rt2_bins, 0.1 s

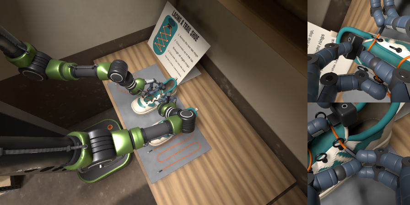R 573 -96 95, 37 68 -63, 89 -46 2, 0, tips 0 -5 128, 12 6 131, -12 3 129. L 553 -37 138, 86 -19 -48, -52 -35 -78, 0, tips 0 11 146, 12 -18 147, -12 21 97. Base. Camera 356 -367 800, 19 36 -91, 88 -47 0

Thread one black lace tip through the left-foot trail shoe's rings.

0 127 126 129 120 125 117 255 128 128 128 128 128 128 128 128 128 127 129 130 128 128 128 255 128 131 129 128 128 128 128 128 128 128 128 128
